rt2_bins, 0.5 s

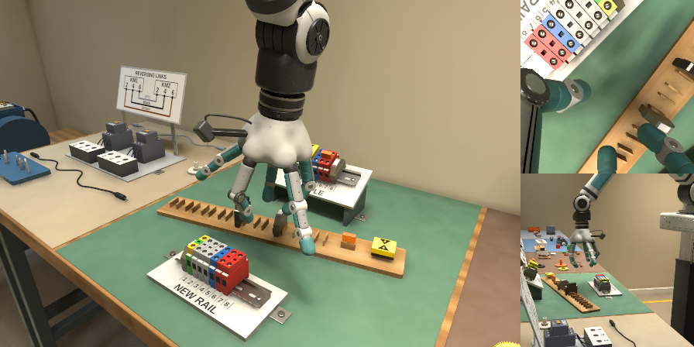R 598 -142 959, 4 14 -99, 86 -51 -4, 55, tips 0 -35 146, 111 -36 130, 21 29 146, -21 29 147, -109 -35 133. Camera 144 -244 1220, 89 21 -41, 23 -97 -1

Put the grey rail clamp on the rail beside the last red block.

0 187 113 102 140 127 149 164 128 128 128 128 128 127 128 128 128 128 128 128 127 128 127
